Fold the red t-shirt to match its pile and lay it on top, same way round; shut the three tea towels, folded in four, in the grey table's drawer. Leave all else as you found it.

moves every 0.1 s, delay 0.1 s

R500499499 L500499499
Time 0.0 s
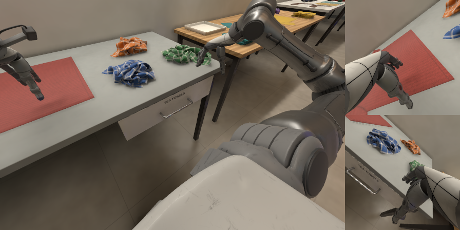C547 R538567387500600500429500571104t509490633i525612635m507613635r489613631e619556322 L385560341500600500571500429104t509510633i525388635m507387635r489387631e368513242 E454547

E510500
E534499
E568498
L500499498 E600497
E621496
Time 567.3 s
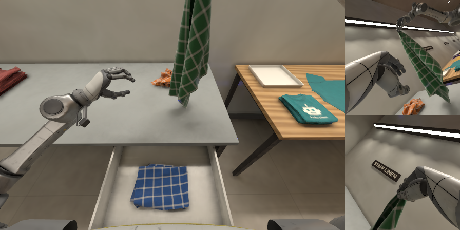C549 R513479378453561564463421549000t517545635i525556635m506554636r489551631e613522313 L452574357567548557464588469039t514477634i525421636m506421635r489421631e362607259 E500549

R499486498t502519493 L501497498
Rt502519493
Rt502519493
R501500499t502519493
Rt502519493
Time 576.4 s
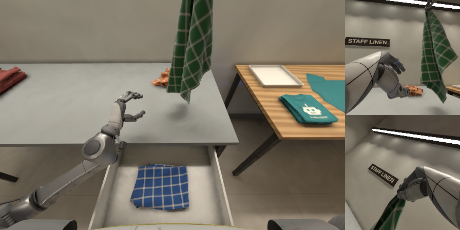C549 R512474379452558566465419547000t517545635i525556635m506554636r489551631e612522314 L463595350560537571526575439052t513483634i525415636m506415635r489415631e373621249 E500549

Rt502519493 L514512497493490490500
Rt502519493 L514511498493491490500
Rt502519493 L515510498492491490500
Rt502519493 L515510499492491491500
Rt502519493 L515509499493491491500
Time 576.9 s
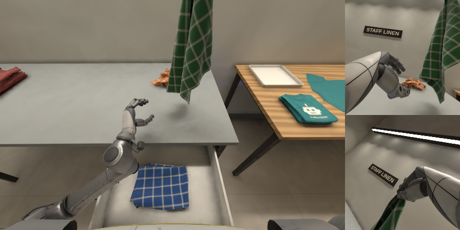C549 R512474379452558566465419547000t517545635i525556635m506554636r489551631e612522314 L470602350554537576550559436052t513483634i525415636m506415635r489415631e392634248 E500549

Rt502519493 L516508499493491490500
Rt502519493 L518506500493490490500e545517503
Rt502519493 L521505501493490489500
R509502501t502519493 L503503501499500502500
Rt502519493
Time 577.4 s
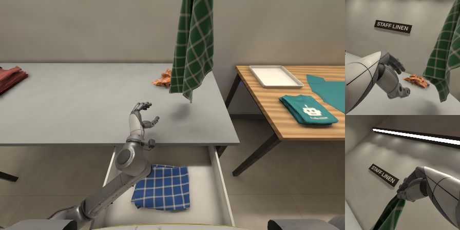C549 R513474379452558566465419547000t517545635i525556635m506554636r489551631e613522314 L474605350551537578559551437052t513483634i525415636m506415635r489415631e403638247 E500549

Rt502519493 L503498500
R503498498t502519493
Rt502519493
Rt502519493 L503499499e496498504
Rt502519493 Le492496508
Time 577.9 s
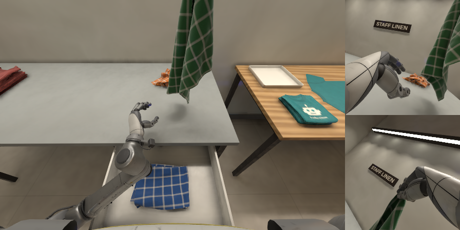C549 R513474379452558566465419547000t517545635i525556635m506554636r489551631e613522314 L473605350550538578558551437052t513483634i525415636m506415635r489415631e402638248 E500549

Rt502519493 Le489494510
Rt502519493 Le491494509
Rt502519493
Rt502519493
Rt502519493
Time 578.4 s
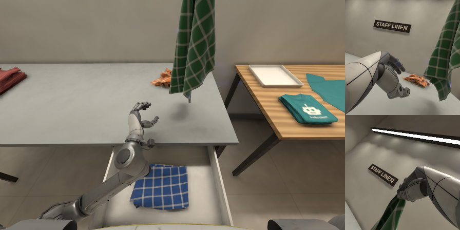C549 R512474379452558566465419547000t517545635i525556635m506554636r489551631e612522314 L473605350550538578558551437052t513483634i525415636m506415635r489415631e397636251 E500549

Rt502519493
Rt502519493
Rt502519493
Rt502519493
Rt502519493
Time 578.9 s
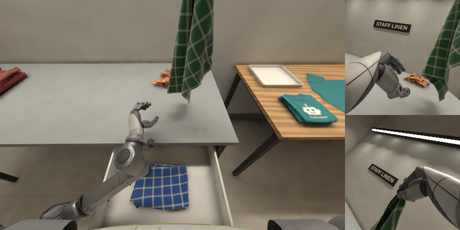C549 R513474379452558566465419547000t517545635i525556635m506554636r489551631e612522314 L473605350550538578558551437052t513483634i525415636m506415635r489415631e397636251 E500549

Rt502519493
Rt502519493
Rt502519493
Rt502519493
Rt502519493
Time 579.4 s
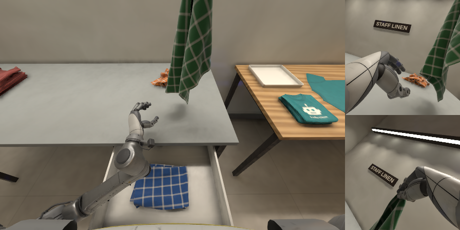C549 R513474379452558566465419547000t517545635i525556635m506554636r489551631e612522314 L473605350550538578558551437052t513483634i525415636m506415635r489415631e397636251 E500549

Rt502519493
Rt502519493
Rt502519493
Rt502519493
Rt502519493
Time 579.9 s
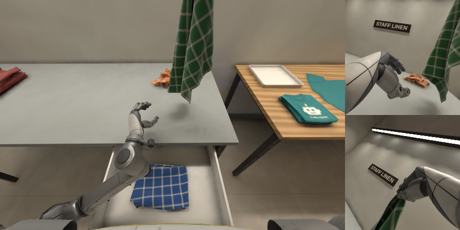C549 R513474379452558566465419547000t517545635i525556635m506554636r489551631e612522314 L473605350550538578558551437052t513483634i525415636m506415635r489415631e397636251 E500549

Rt502519493
Rt502519493
Rt502519493
Rt502519493
Rt502519493
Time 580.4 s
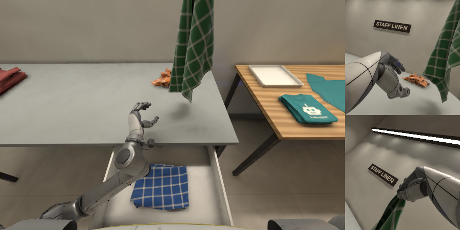C549 R513474379452558566465419547000t517545635i525556635m506554636r489551631e612522314 L473605350550538578558551437052t513483634i525415636m506415635r489415631e397636251 E500549

Rt502519493
Rt502519493
Rt502519493
Rt502519493
Rt502519493
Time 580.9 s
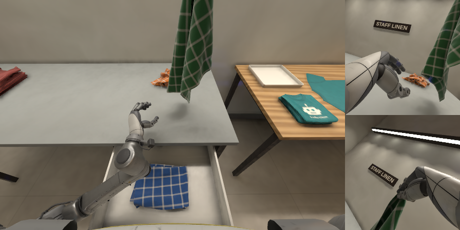C549 R513474379452558566465419547000t517545635i525556635m506554636r489551631e612522314 L473605350550538578558551437052t513483634i525415636m506415635r489415631e397636251 E500549

Rt502519493
Rt502519493
Rt502519493
Rt502519493
Rt502519493 Le491494511
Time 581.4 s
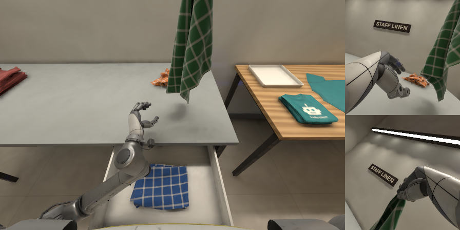C549 R513474379452558566465419547000t517545635i525556635m506554636r489551631e612522314 L473605350550538578558551437052t513483634i525415636m506415635r489415631e397636251 E500549

Rt502519493 L500499499e476482529
Rt502519493 Le467472542
Rt502519493 Le468467546
Rt502519493 Le472464547
Rt502519493 Le477462547
